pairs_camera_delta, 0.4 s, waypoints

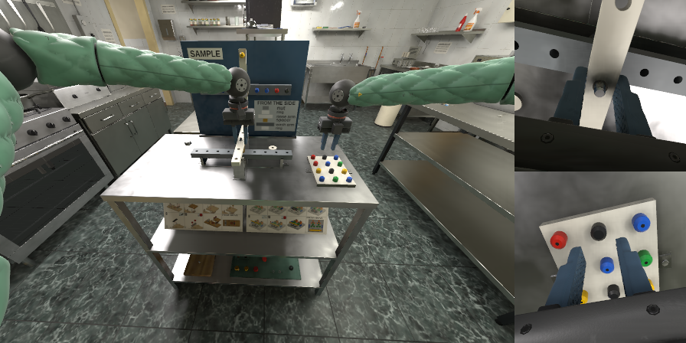R 297 -103 719, 0 80 60, 100 2 -3, 32. L -65 -124 687, 1 80 61, -100 -2 4, 27. Camera 430, 0 -80 -61

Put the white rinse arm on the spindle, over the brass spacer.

R: position x=-1 y=+0 z=+0 rotation rx=+0.0 ry=+0.1 rz=-0.1 | L: position x=+0 y=+8 z=+5 grip=-27
